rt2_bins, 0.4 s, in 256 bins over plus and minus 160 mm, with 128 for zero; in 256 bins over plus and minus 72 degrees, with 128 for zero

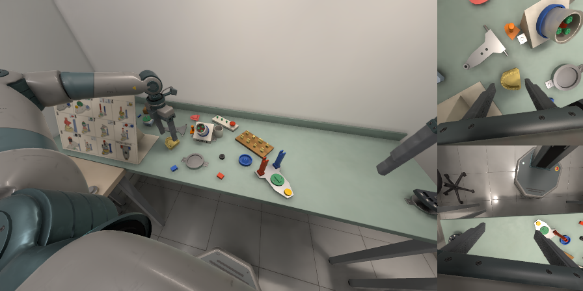R 440 -281 299, 0 0 -100, 0 100 0, 128. L 500 486 71, 0 0 -100, -15 -99 0, 77. Base. Head 25 47. Camera 126 35 561, 62 29 -73, 43 -90 0

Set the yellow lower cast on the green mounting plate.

0 128 128 128 128 128 128 0 128 126 128 128 128 128 101 128 128 128 128 128
